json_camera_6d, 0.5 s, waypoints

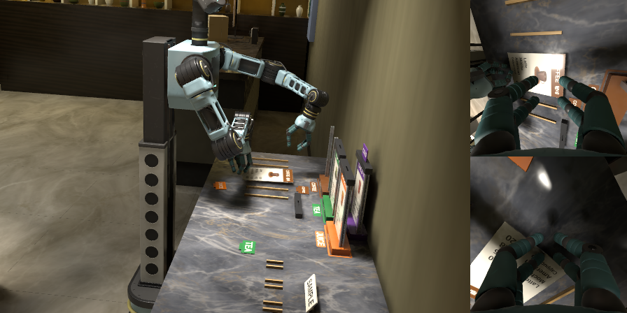R 20 55 2090, -5 94 34, -65 -29 70, 14, tips 18 -15 131, 19 15 131, -19 15 131, -19 -14 131. L 251 -50 2063, -39 85 35, 92 40 4, 30, tips 19 23 131, 19 -23 131, -19 -23 131, -19 23 131. Base. Camera 782, 5 -94 -34
{"right": {"position": [0.020, 0.055, 2.090], "rotation": [-0.755, 0.189, -0.628, -0.654, -0.288, 0.700], "gripper": 0.014, "thumb": [0.018, -0.015, 0.131], "index": [0.019, 0.015, 0.131], "middle": [-0.019, 0.015, 0.131], "ring": [-0.019, -0.014, 0.131]}, "left": {"position": [0.251, -0.050, 2.063], "rotation": [0.104, -0.333, 0.937, 0.916, 0.400, 0.040], "gripper": 0.030, "thumb": [0.019, 0.023, 0.131], "index": [0.019, -0.023, 0.131], "middle": [-0.019, -0.023, 0.131], "ring": [-0.019, 0.023, 0.131]}, "base": [0.000, 0.000, 0.000]}

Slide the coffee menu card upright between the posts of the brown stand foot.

{"right": {"position": [0.017, 0.064, 2.093], "rotation": [-0.755, 0.188, -0.628, -0.654, -0.289, 0.699], "gripper": 0.014, "thumb": [0.018, -0.014, 0.131], "index": [0.019, 0.015, 0.131], "middle": [-0.019, 0.015, 0.131], "ring": [-0.019, -0.015, 0.131]}, "left": {"position": [0.251, -0.050, 2.063], "rotation": [0.104, -0.333, 0.937, 0.916, 0.400, 0.040], "gripper": 0.029, "thumb": [0.019, 0.023, 0.131], "index": [0.019, -0.023, 0.131], "middle": [-0.019, -0.023, 0.131], "ring": [-0.019, 0.023, 0.131]}, "base": [0.000, 0.000, 0.000]}
